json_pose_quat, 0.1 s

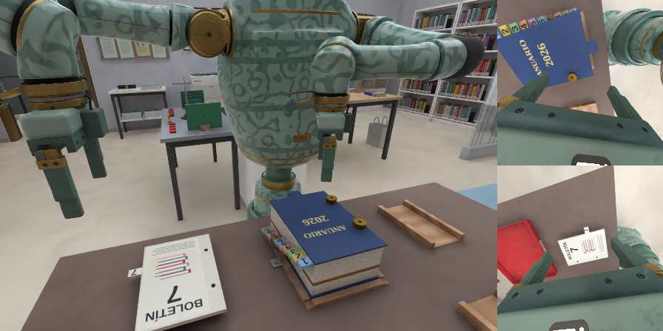R 363 -500 230, -1 0 -100, -100 9 1, 110. L 332 -53 179, 1 0 -100, -85 52 0, 110. Base. Camera 758 -380 403, -87 30 -40, 34 94 -3
{"right": {"position": [0.363, -0.500, 0.230], "rotation": [0.003, 0.675, -0.738, -0.003], "gripper": 0.110}, "left": {"position": [0.332, -0.053, 0.179], "rotation": [0.004, -0.488, 0.873, 0.000], "gripper": 0.110}, "base": [0.000, 0.000, 0.000]}

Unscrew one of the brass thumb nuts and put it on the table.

{"base": [0.015, -0.001, 0.015]}
